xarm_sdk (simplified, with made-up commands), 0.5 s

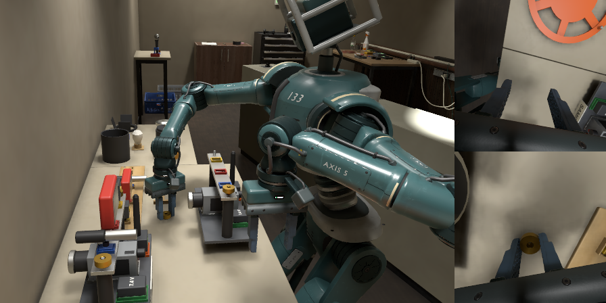R 432 -107 16, 0 1 -100, 87 49 1, 28. L 249 359 203, 0 1 -100, 100 2 0, 57. Base. Camera 453 989 628, -17 -92 -35, -99 17 4
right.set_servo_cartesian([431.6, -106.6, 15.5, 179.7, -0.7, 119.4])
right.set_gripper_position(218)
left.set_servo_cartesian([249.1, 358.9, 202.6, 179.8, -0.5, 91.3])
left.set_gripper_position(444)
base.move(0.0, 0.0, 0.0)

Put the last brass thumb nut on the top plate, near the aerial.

right.set_servo_cartesian([419.4, -116.6, 70.5, 179.7, -0.7, 114.4])
right.set_gripper_position(137)
base.move(0.1, 0.0, 0.0)
